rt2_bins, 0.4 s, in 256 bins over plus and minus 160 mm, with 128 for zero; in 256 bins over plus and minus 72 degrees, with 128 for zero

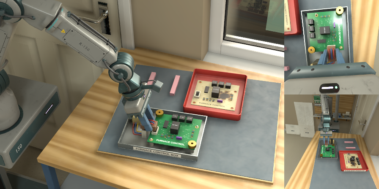R 588 78 71, 33 3 -94, 12 -99 1, 27. Base. Camera 1000 -872 1122, -31 68 -67, 93 37 -5

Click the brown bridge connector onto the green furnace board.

0 130 128 129 128 128 128 255 128 128 128
